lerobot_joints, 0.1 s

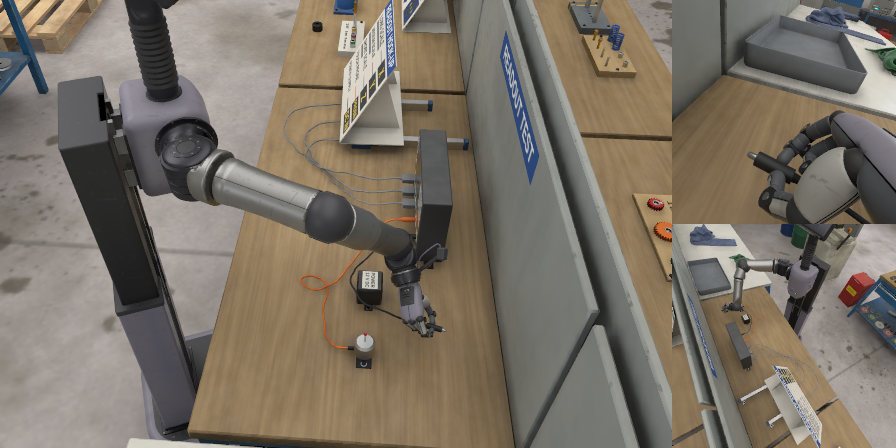R joints 95 48 38 86 56 77 14, 489 -417 59, 47 -34 -81, -58 -82 0, 3, tips 14 27 89, 16 48 92, 6 38 52, -8 35 47. Torso joints 844. Base. Camera 49 -1067 1135, 22 67 -71, 95 -32 0
{"j1.pos": 94.5, "j2.pos": 48.3, "j3.pos": 38.1, "j4.pos": 86.5, "j5.pos": 56.3, "j6.pos": 77.2, "j7.pos": 13.7, "grip.pos": 3, "thumb_x.pos": 14.1, "thumb_y.pos": 27.4, "thumb_z.pos": 89.5, "index_x.pos": 15.5, "index_y.pos": 47.8, "index_z.pos": 92.0, "middle_x.pos": 5.5, "middle_y.pos": 37.7, "middle_z.pos": 52.4, "ring_x.pos": -8.2, "ring_y.pos": 35.2, "ring_z.pos": 47.0, "t1.pos": 844.4, "forward.pos": 0.0, "left.pos": 0.0, "turn_left.pos": 0.0}

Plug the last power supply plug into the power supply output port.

{"j1.pos": 98.9, "j2.pos": 52.8, "j3.pos": 36.4, "j4.pos": 106.8, "j5.pos": 51.1, "j6.pos": 86.4, "j7.pos": 22.6, "grip.pos": 0, "thumb_x.pos": 15.3, "thumb_y.pos": 32.1, "thumb_z.pos": 87.5, "index_x.pos": 16.7, "index_y.pos": 41.2, "index_z.pos": 88.5, "middle_x.pos": 5.5, "middle_y.pos": 37.2, "middle_z.pos": 53.1, "ring_x.pos": -8.2, "ring_y.pos": 35.3, "ring_z.pos": 46.9, "t1.pos": 845.7, "forward.pos": 0.0, "left.pos": 0.1, "turn_left.pos": 0.0}
